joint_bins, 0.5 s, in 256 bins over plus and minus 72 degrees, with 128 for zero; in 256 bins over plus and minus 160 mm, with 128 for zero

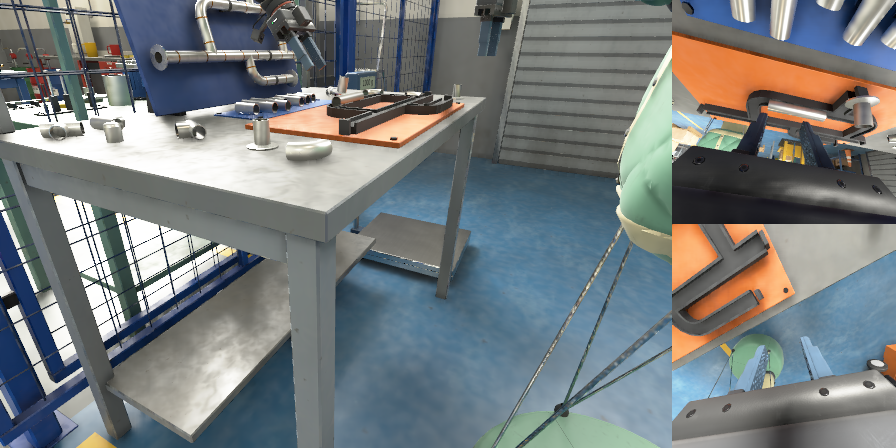R joints 136 87 -123 134 -80 97 52, 502 -450 942, 0 0 -100, -9 -100 0, 46. L joints 101 7 -106 66 140 -97 65, 795 -139 912, -59 -10 -80, 17 -99 0, 46. Torso joints 505. Camera 182 568 943, 55 -72 -43, -79 -61 1

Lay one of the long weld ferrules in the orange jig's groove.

128 128 128 128 128 128 128 107 124 104 129 96 132 118 125 106 127
